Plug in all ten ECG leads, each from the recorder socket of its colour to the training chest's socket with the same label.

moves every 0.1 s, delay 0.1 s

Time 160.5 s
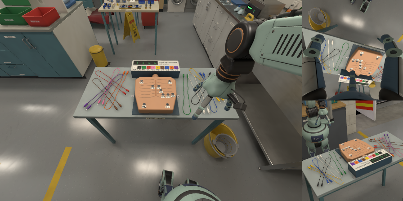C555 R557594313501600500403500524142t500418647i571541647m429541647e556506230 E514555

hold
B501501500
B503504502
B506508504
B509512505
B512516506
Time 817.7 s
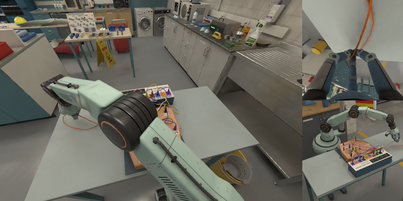C546 R397625344471594519454504411000t500495647i505504647m494504647e490554287 E487546

R485507477498497497500
R485507474497497496500
R486509473497497496500
R487509472498497497500
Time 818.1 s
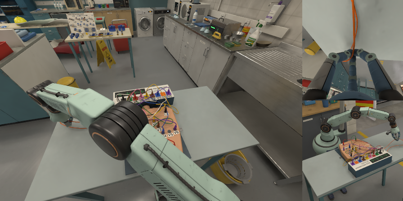C546 R392628333475596515458503409000t500495647i505504647m494504647e485558284 E487546

R489509472498497497500
R491508472498496497500
R492510472498496496500
R494511472497497496500
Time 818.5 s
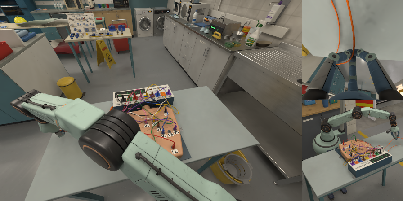C546 R387632321479597511463503407000t500495647i505504647m494504647e480561280 E487546

R495511472497497497500
R497512471498497497500
R499512473498497497500
R500511477498497497500
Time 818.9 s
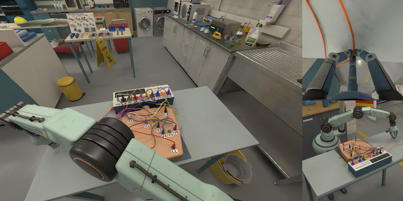C546 R385637308483598507468501405000t500495647i505504647m494504647e477563275 E487546

R501509482499498497500
R501507487499498498500
R501505491
R501502496
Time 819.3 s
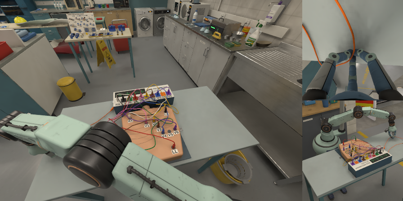C546 R386641301486599505471501404000t500495647i505504647m494504647e476563272 E487546

R500500499
hold
hold
R500500500
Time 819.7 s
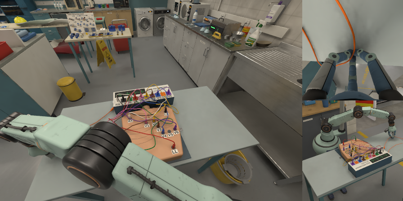C546 R386641301486599505471501404000t500495647i505504647m494504647e476563272 E487546

R500500500501500498500t500513492i482489487m517490488
R501499500503500495500t500499497i496497494m503498495
R501499501504500494500t500483500i513507499m487507499
R501499501505500494500t500479500i519510500m482511500
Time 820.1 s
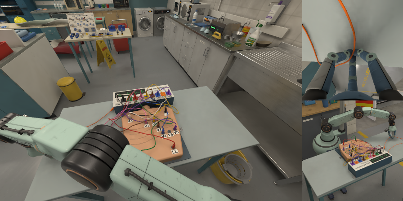C546 R386640301491599508471505404000t500492646i506504646m493503646e475565271 E487546

R501499501505500494500
R501499500505500493500i510506501
R501499501505500493500
R501499501505500494500
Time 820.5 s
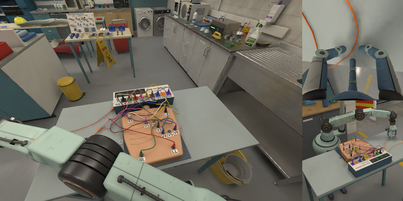C546 R387640301500599515472514405038t500473646i523513647m477514646e471571269 E487546

R501499501505500494500
R502499500505500494500
R502498500503500495500
R502492501e494529495
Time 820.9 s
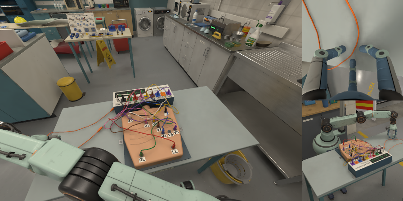C546 R388639302509597521473523406040t500472646i524514647m476514646e466582265 E487546

R502489502e499511498
R503487502e503493501
R503488501e504489501
R503488501e502495500
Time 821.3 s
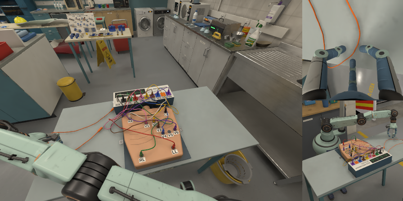C546 R389635303510597522473524407040t500472646i524514647m476514646e465588264 E487546

R502487501e502495500
R502488501e504486501
R502490501e505484501
R502495500e504491501
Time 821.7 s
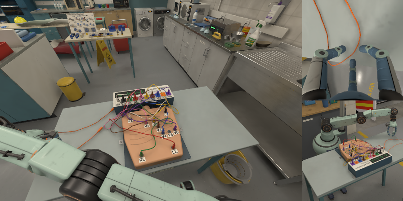C546 R390630303510597522473524407040t500472646i524514647m476514646e466585265 E487546

hold
hold
hold
hold
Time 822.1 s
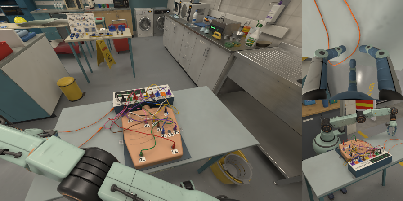C546 R390628303510597522473524407040t500472646i524514647m476514646e466582265 E487546

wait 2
R502495502t500510500i495497500m509495500
R505490504501500500500
R508491505503501500500t500505500i495497500m504497500
R511494504505502499500t500502500i495497500m503498500
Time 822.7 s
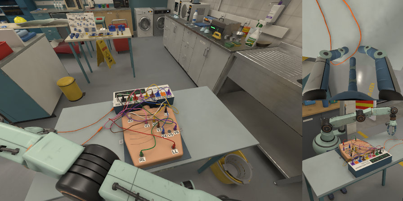C546 R392626304510597523473525407026t500481647i520512647m483510647e468578266 E487546

R516497505509505497500t500503499i496498498m503498498
R522498508513507496500t500509496i490494494m511493494
R526499509515507496500t500503499i495497498m504497498
R528500510516507495500t500506497i491494496m509495496
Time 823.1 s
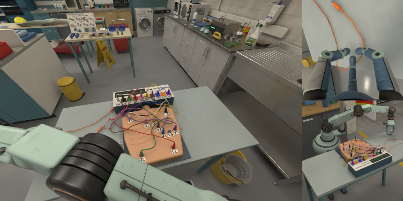C546 R400625308516592536468540414011t500486644i513507644m489506643e473563265 E487546

R527502510516507494500t500509496i487493494m512494494
R526503510515507494500t500495502i505503503m494504503
R524503509513506494500t500492504
R521503508511505494500m491505505
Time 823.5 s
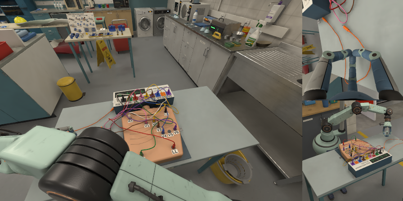C546 R412625313528580554463561429007t500487644i509505643m491505643e477555264 E487546

R516503507508504495500
R513503506505503497500
R510502504
R506501502
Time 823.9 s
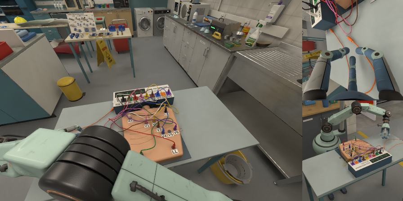C546 R419626316535572560464570438020t500482647i515509646m484509647e478554264 E487546

R503501501
R501500500501500500500
R500500500
hold
